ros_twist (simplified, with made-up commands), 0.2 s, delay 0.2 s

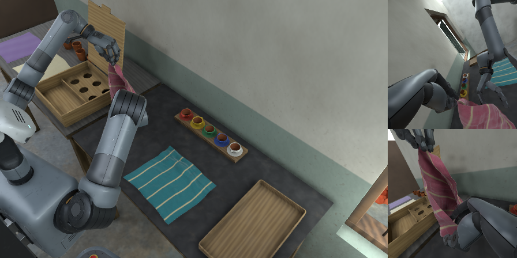R 584 155 958, -14 77 -62, 99 17 0, 31, tips 17 23 123, 26 70 125, 6 70 124, -15 71 121. L 653 214 1152, 7 -28 -96, -21 93 -29, 0, tips 15 -41 124, 24 -49 124, 6 -48 125, -13 -47 121. Base. Camera -137 -661 1945, 59 35 -73, 52 -86 0

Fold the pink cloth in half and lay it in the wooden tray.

right_twist: {linear: {x: -0.004, y: 0.007, z: -0.001}, angular: {x: 0.00, y: 0.00, z: 0.00}}
right_gripper: {position: 0.031}
right_thumb: {thumb_x: 0.000, thumb_y: 0.000, thumb_z: 0.000}
right_index: {index_x: 0.000, index_y: 0.000, index_z: 0.000}
right_middle: {middle_x: 0.000, middle_y: 0.000, middle_z: 0.000}
right_ring: {ring_x: 0.000, ring_y: 0.000, ring_z: 0.000}
left_twist: {linear: {x: 0.000, y: 0.000, z: 0.000}, angular: {x: 0.00, y: 0.00, z: 0.00}}
left_gripper: {position: 0.000}
left_thumb: {thumb_x: 0.000, thumb_y: 0.000, thumb_z: 0.000}
left_index: {index_x: 0.000, index_y: 0.000, index_z: 0.000}
left_middle: {middle_x: 0.000, middle_y: 0.000, middle_z: 0.000}
left_ring: {ring_x: 0.000, ring_y: 0.000, ring_z: 0.000}
cmd_vel: {linear: {x: 0.000, y: 0.000}, angular: {z: 0.00}}
